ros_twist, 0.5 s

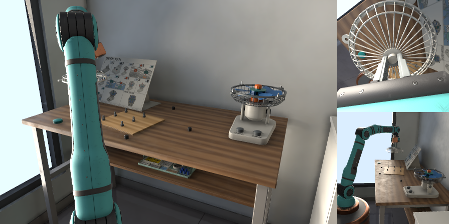R 767 342 229, 0 0 -100, 83 -55 0, 23. Base. Camera -497 -293 441, 94 14 -32, 14 -99 0

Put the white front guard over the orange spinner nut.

twist: {linear: {x: -0.039, y: -0.261, z: 0.056}, angular: {x: 0.00, y: 0.00, z: 0.00}}
gripper: {position: 0.000}
cmd_vel: {linear: {x: 0.000, y: 0.000}, angular: {z: 0.000}}
